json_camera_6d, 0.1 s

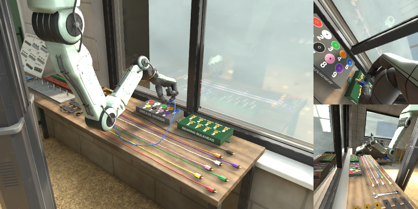R 72 -9 1420, 32 94 12, 71 -32 62, 1, tips 22 41 129, 25 68 131, 8 54 76, -14 52 68. Base. Camera 742, 0 -90 -44
{"arm": {"position": [0.072, -0.009, 1.420], "rotation": [-0.623, 0.118, 0.773, 0.711, -0.325, 0.623], "gripper": 0.001, "thumb": [0.022, 0.041, 0.129], "index": [0.025, 0.068, 0.131], "middle": [0.008, 0.054, 0.076], "ring": [-0.014, 0.052, 0.068]}, "base": [0.000, 0.000, 0.000]}

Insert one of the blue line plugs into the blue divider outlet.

{"arm": {"position": [0.077, -0.030, 1.448], "rotation": [-0.610, 0.408, 0.679, 0.549, -0.400, 0.734], "gripper": 0.000, "thumb": [0.023, 0.053, 0.123], "index": [0.027, 0.056, 0.123], "middle": [0.008, 0.054, 0.076], "ring": [-0.014, 0.052, 0.068]}, "base": [0.000, 0.000, 0.000]}
